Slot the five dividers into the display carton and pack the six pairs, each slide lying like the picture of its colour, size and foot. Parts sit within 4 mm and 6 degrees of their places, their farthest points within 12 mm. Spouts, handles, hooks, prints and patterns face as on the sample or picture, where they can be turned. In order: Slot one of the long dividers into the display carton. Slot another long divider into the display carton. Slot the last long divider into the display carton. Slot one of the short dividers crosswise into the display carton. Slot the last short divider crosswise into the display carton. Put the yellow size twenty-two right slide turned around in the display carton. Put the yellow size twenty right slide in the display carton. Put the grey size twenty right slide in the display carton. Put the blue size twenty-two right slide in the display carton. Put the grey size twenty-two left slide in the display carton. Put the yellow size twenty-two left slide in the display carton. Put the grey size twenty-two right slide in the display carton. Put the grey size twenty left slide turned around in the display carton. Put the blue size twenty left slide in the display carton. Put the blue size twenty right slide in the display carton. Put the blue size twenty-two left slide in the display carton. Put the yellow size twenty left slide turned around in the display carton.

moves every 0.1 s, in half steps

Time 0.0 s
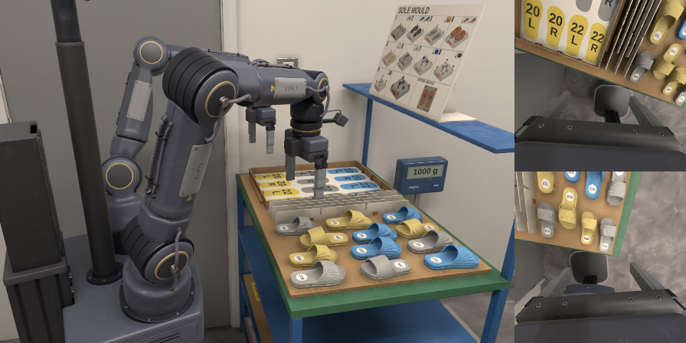C521 R531596468500600500544500410110e482526407 L507600559500600500544500410110e431529544

R498498499 L498498499
R498494499 L498492499
R498480499e502482501 L498480499e502482501
R498464499e502464501 L498464499e502464501
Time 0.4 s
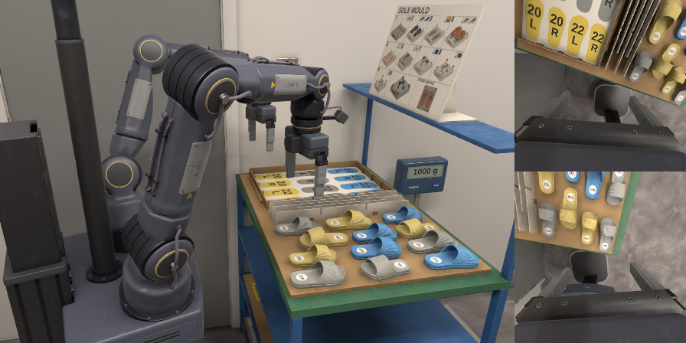C521 R531593468500600500544500410110e482525407 L507597559500600500544500410110e431528544

R498456499e502454501 L498456499e502456501
R497464498e502460501 L498464499e502460501
R498474499e502472501 L498476499e503472499
R498490499
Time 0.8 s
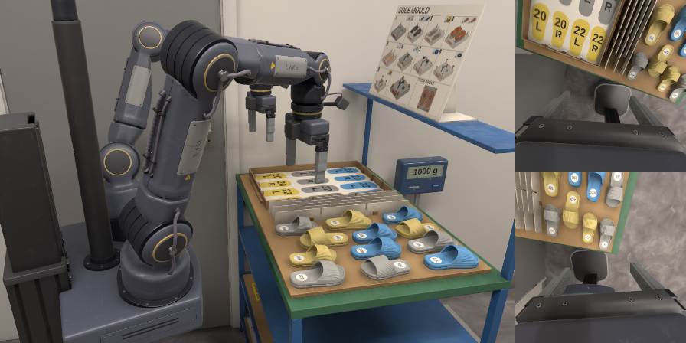C521 R531586468500600500544500410110e482516407 L507591559500600500544500410110e431520544

hold
hold
hold
hold
B500501497
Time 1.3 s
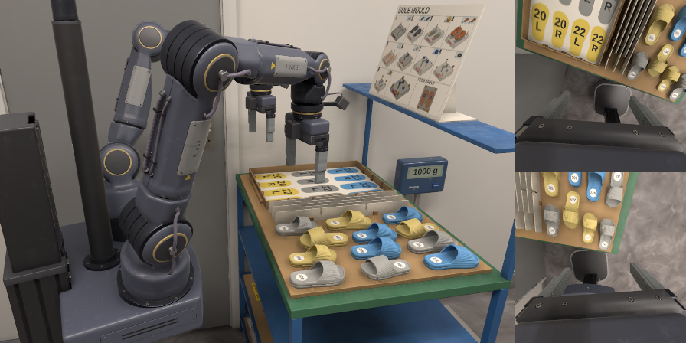C521 R531586468500600500544500410110e482516407 L507591559500600500544500410110e431520544

B499503492
B498505486
B498507480
B497508475
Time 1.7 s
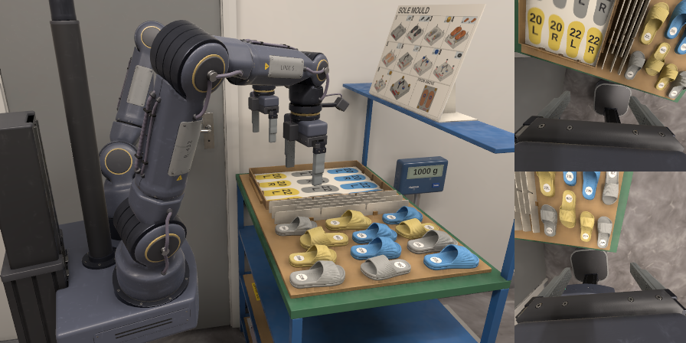C521 R530586464500600500540500408110e479516407 L510591556500600500540500408110e433520545

B497510469
B496512463
B496515457
L497498501 B495517451
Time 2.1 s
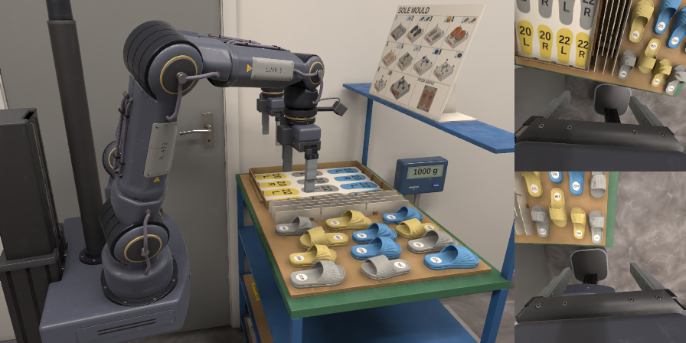C521 R526586456500600500529500404110e469516404 L517591549500600500529500404110e438520547

B495518446
B494520441
B494522436
B494522434
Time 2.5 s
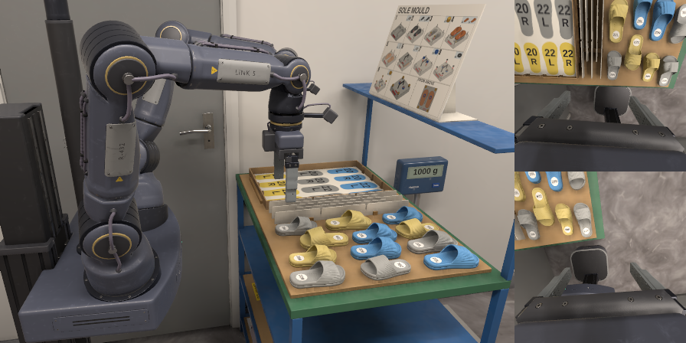C521 R517586444500600500512500401110e453516404 L525591538500600500512500401110e447520550

B493523430
B493525427
B493527422
B493527420
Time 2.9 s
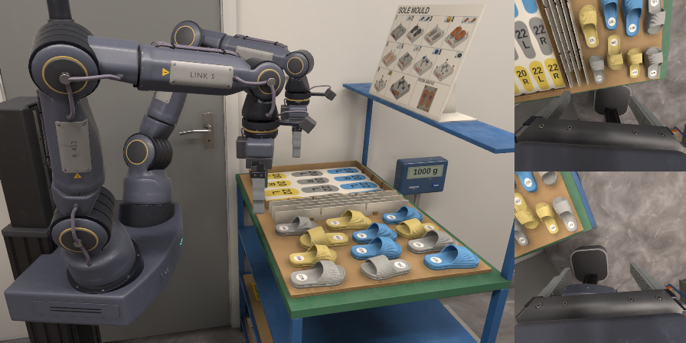C521 R504586432500600500489500401110e433516406 L532591521500600500489500401110e459520550

B492528417
B492528417
B492529415
B492530411
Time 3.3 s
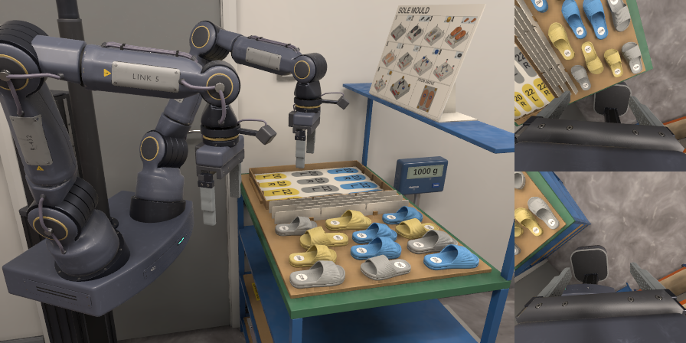C521 R486586422500600500465500406110e411516414 L536591501500600500465500406110e472520547

B493529414
B493529414
B492530412
B492530412
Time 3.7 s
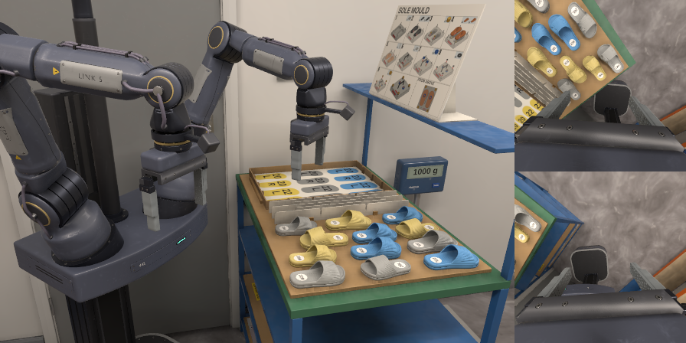C521 R466586416500600500442500419110e392516428 L535591480500600500442500419110e485520541

B492529415
B493528418
B493528417
B493528420
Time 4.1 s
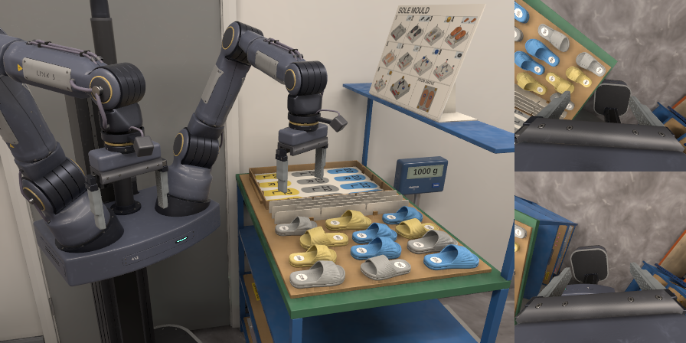C521 R446586416500600500424500435110e377516446 L528591461500600500424500435110e495520533

B493526424
B493525427
B493523430
B494522435
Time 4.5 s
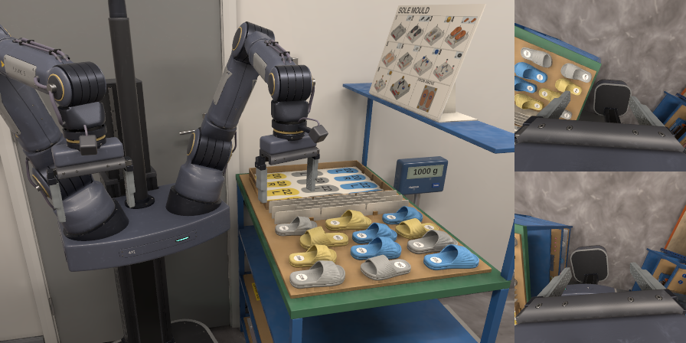C521 R429586420500600500412500453110e368516465 L519591447500600500412500453110e502520523

B494521439
B494520442
B495517448
B495516451
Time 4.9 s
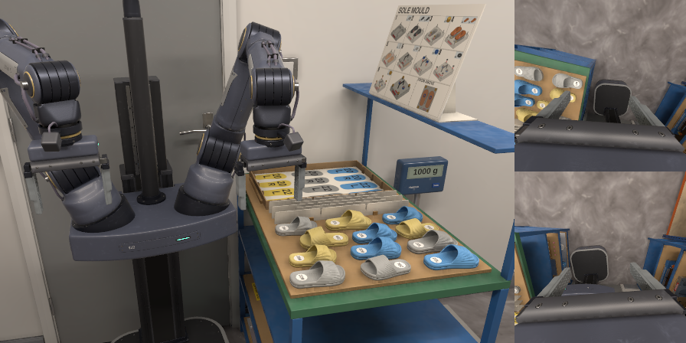C521 R417586426500600500405500468110e364516480 L510591437500600500405500469110e506520515

B496515456
B496512464
B497510469
B497508475
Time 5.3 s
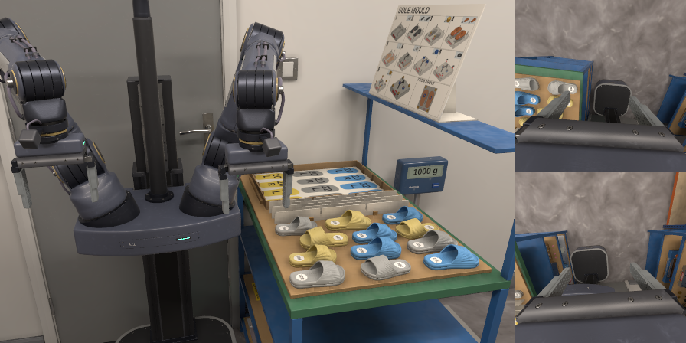C521 R409586430500600500402500479110e362516491 L503591431500600500402500479110e507520509

B498507481
B498505487
B499502493
hold
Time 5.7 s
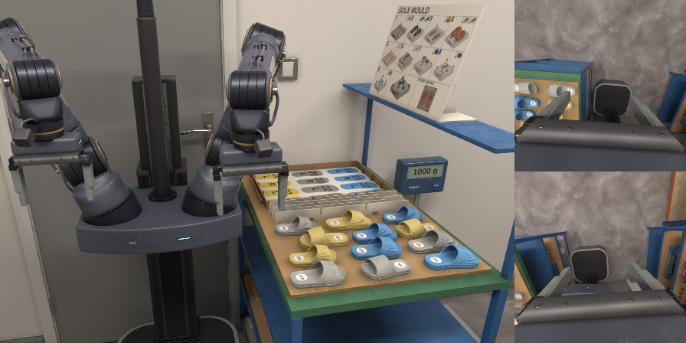C521 R407586432500600500402500482110e362516495 L501591430500600500402500482110e508520507

hold
hold
hold
L509504520500498500460
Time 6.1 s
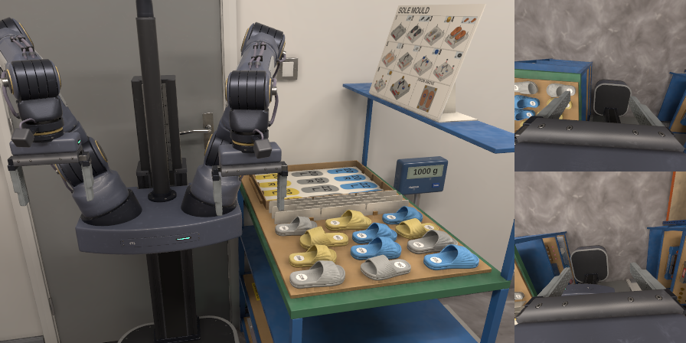C521 R407586432500600500402500482110e362516495 L501591430500600500402500482110e508520507

L518512540500496500460
L530520564500490500460
L539524581500486500500
L545528590500480500460
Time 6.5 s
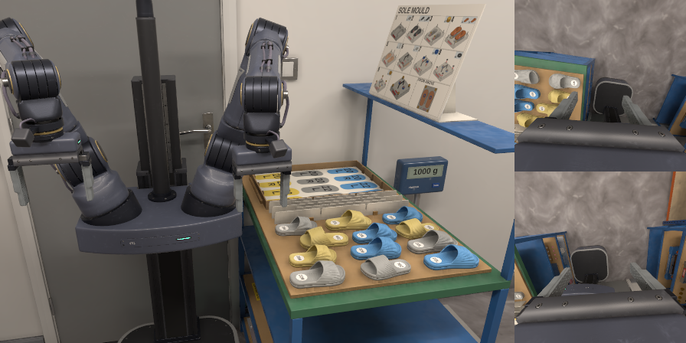C521 R407586432500600500402500482110e362516495 L508596444500600500403500474076e510517518

L548532597500476500460
L548532597500474500460
L548530597500470500460
L548530597500466500470
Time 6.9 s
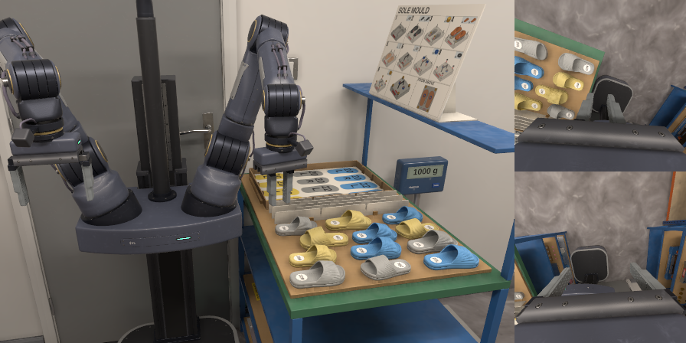C521 R407586432500600500402500482110e362516495 L518603464500600500411500454018e512516535

L546532595500466500500
L546532595501464498500
L544530594501462498500
L546530595500460500500
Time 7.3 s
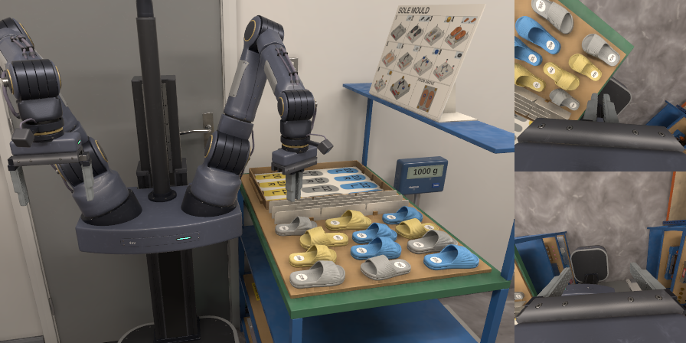C521 R407586432500600500402500482110e362516495 L528610484500600500427500432010e509516550

L545530597500460500500
L547532598501458498500
L548532597501458498500
L546530595500460500500
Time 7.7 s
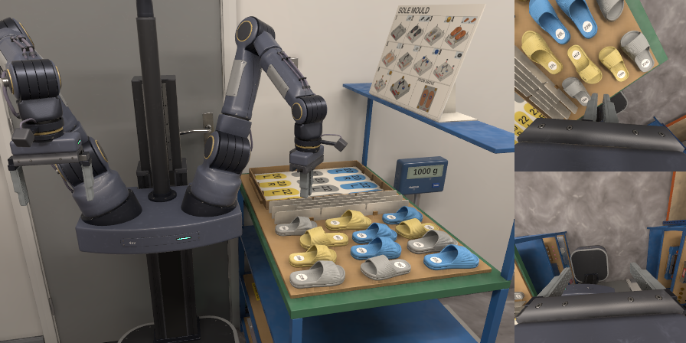C521 R407586432500600500402500482110e362516495 L538617505500600500451500413010e503517561

L544530594500460500500
L545530593501460498500
L548532597501460498500
L548532597500462500500
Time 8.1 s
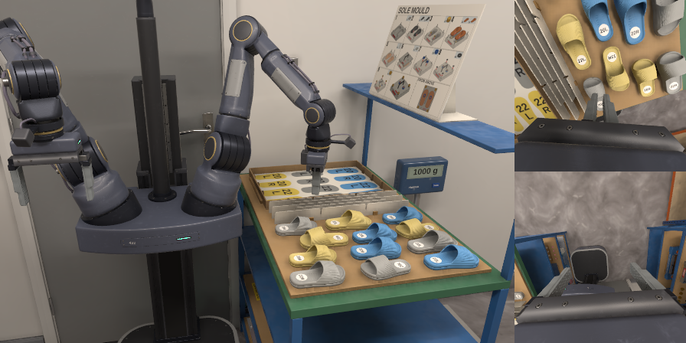C521 R407586432500600500402500482110e362516495 L548624524500600499478499402010e498517562

L548532597500464500500
L549532595503466499500
L547530591503470499500
L540528582500474500500
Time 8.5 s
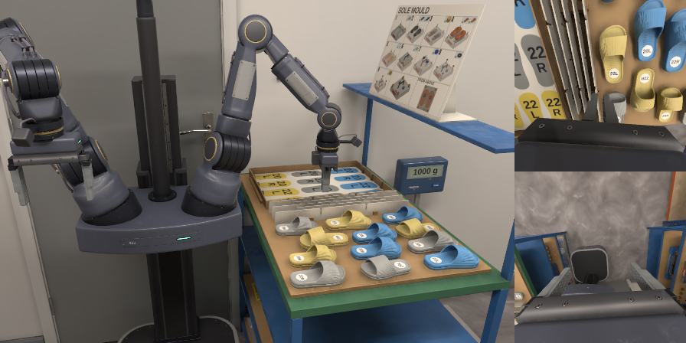C521 R407586432500600500402500482110e362516495 L558631544500600500502500400010e503515553

L536526575500480500500
L533524571501482498500e579516372
L538526574504484498500e596540374
L537534576501486498500e602556420
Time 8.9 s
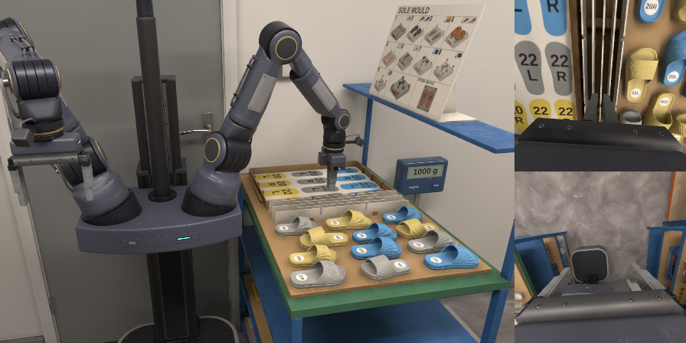C521 R407586432500600500402500482110e362516495 L565636559500600501515501401010e519519530

L533534564498490499500
L521528549498494499500
L511522531
L503514514
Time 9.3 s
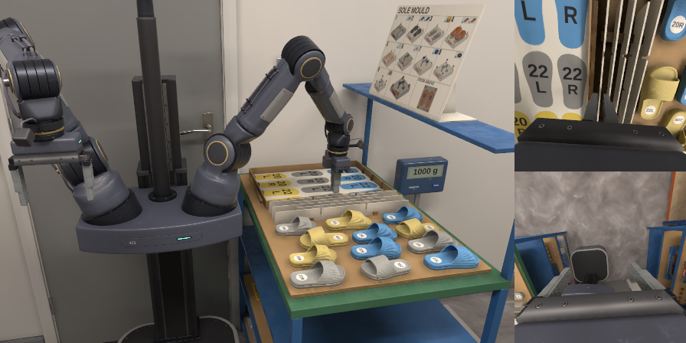C521 R407586432500600500402500482110e362516495 L570642568500600499519499402010e534529525

hold
L499500502
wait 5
L497496501
L496496502
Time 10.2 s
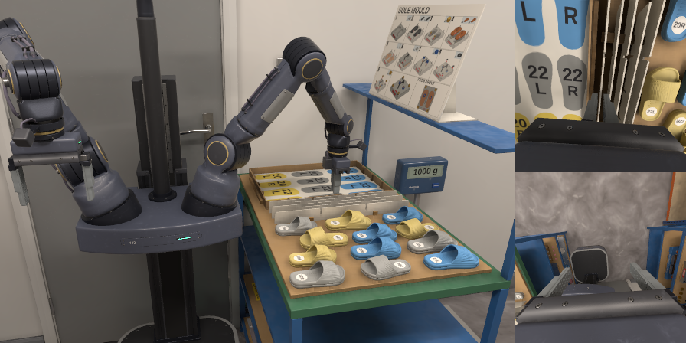C521 R407586432500600500402500482110e362516495 L570643568500600500519500402010e535529525

hold
hold
hold
L500510500500498500500
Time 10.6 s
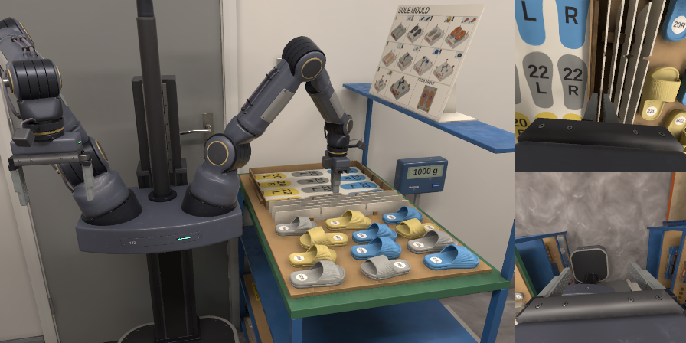C521 R407586432500600500402500482110e362516495 L570643568500600500519500402010e534529525

L500522500502498501500
L497530501
L497532501
L499530502
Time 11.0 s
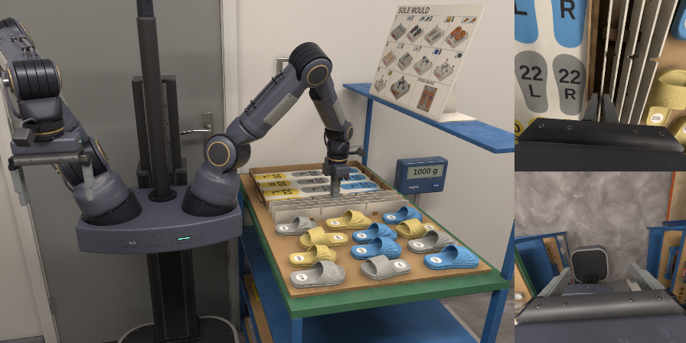C521 R407586432500600500402500482110e362516495 L570649568500600500520500402010e539533525

L497524501
L497512501
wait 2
L499498502500500500490
hold
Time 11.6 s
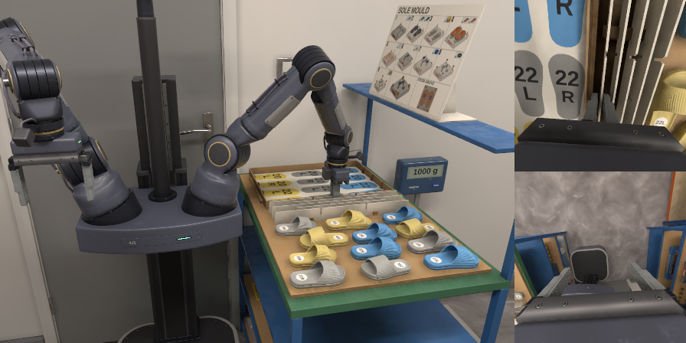C521 R407586432500600500402500482110e362516495 L570652568500600500520501402010e541535525

hold
hold
hold
hold
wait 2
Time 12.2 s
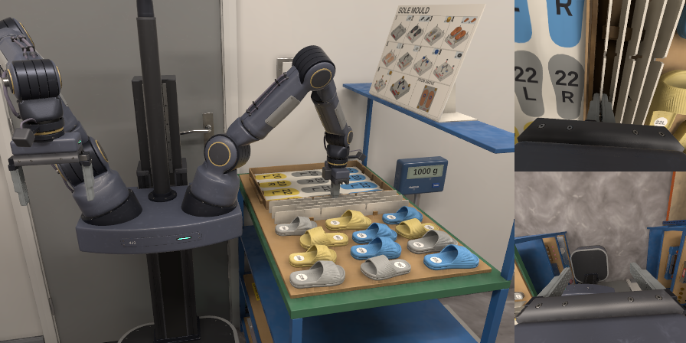C521 R407586432500600500402500482110e362516495 L570652568500600500520500402002e541535525

L497480501500500500504
L498458503
L496436514
L492428531
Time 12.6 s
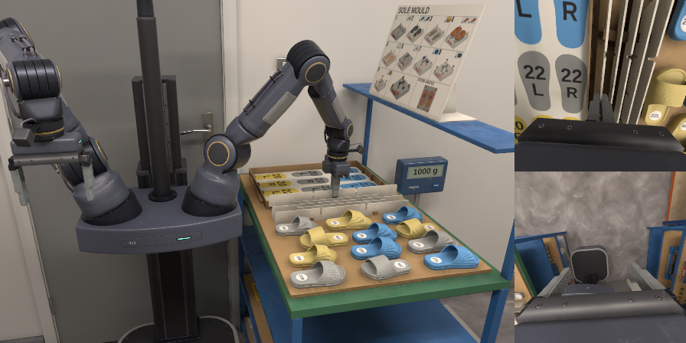C521 R407586432500600500402500482110e362516495 L570644569500600501520501402002e536530526

L488444561
L481466590
L478484607499500497500
L478494609
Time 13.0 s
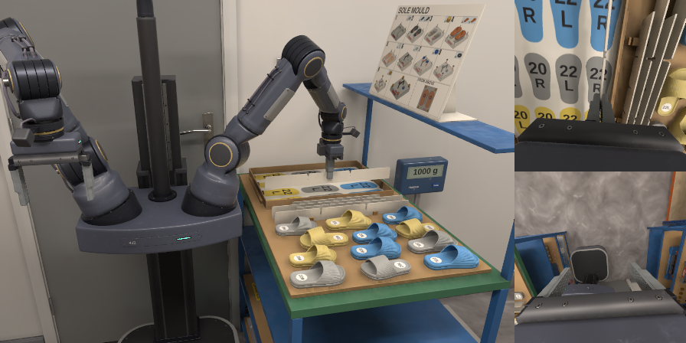C521 R407586432500600500402500482110e362516495 L566636586500600500519500402002e536529532

L477498611e546540543
L478498609501500498500e543544548
L478498607502500497500e536542556
L477496611
